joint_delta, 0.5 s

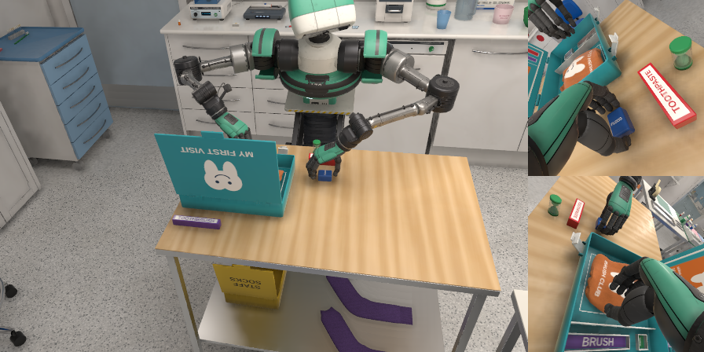R joints 91 70 -68 106 111 -70 -39, 504 -214 910, 1 1 -100, 30 95 1, 24, tips 15 27 125, 21 66 125, 4 66 125, -13 67 122, -28 68 109. L joints 94 49 -86 105 106 -59 -39, 488 69 826, -1 0 -100, -4 100 0, 54, tips 15 -13 124, 21 -82 125, 4 -83 126, -13 -84 122, -27 -85 109. Torso joints 157. Base. Camera 1669 159 1739, -76 -20 -62, -20 98 -6

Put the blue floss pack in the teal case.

R500500500500500500500501t500500500i500500500r500500500l500499500 L495500499499497504497496t500497500i500506500m500506500r500507500l500506500 B500500500
